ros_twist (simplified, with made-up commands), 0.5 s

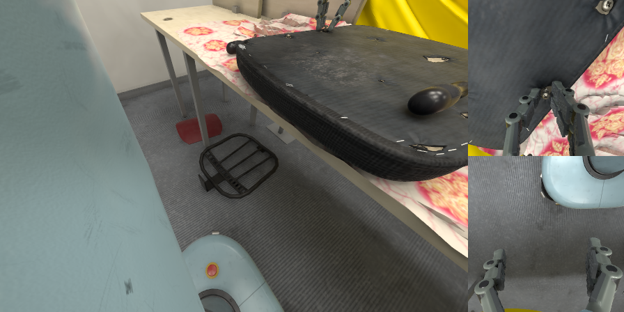R 217 -241 588, 0 0 -100, 0 100 0, 104. L 677 403 823, 0 0 -100, -33 94 0, 17. Camera 123 63 944, 34 52 -78, 83 -55 0

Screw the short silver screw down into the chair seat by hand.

right_twist: {linear: {x: 0.000, y: 0.000, z: 0.000}, angular: {x: 0.00, y: 0.00, z: 0.00}}
right_gripper: {position: 0.104}
left_twist: {linear: {x: -0.001, y: -0.001, z: 0.000}, angular: {x: -0.01, y: 0.00, z: 2.23}}
left_gripper: {position: 0.017}
